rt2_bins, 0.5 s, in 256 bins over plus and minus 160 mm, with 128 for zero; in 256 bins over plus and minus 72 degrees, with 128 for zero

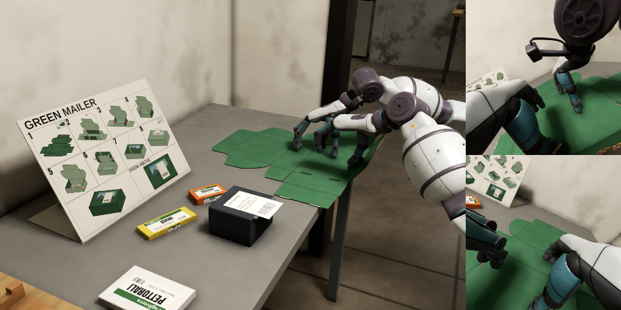R 852 -32 24, 3 17 -99, 100 -1 3, 100, tips 22 -2 154, 30 118 154, 6 118 154. L 758 69 69, 30 -13 -94, -95 2 -31, 73, tips 21 -12 153, 30 -106 155, 6 -106 154. Base. Camera 482 1243 596, 42 -80 -42, -88 -47 0

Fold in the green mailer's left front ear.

0 128 128 128 128 128 129 42 128 128 127 128 128 128 128 128 128 125 124 126 129 130 129 94 128 129 128 128 128 128 128 128 128 128 128 128
